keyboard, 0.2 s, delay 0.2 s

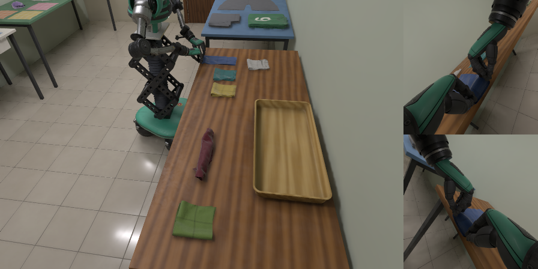R -52 882 1796, 32 93 20, 80 -38 47, 0, tips 12 44 125, 19 50 125, 3 52 127, -12 47 122, -28 49 109. L -38 883 1878, 28 91 -29, -64 40 65, 0, tips 12 -47 123, 21 -50 125, 3 -57 126, -12 -47 122, -28 -49 109. Base. Camera 1680, -2 66 75, 100 3 0

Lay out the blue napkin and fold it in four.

R> d1 r3 L> r2 s1
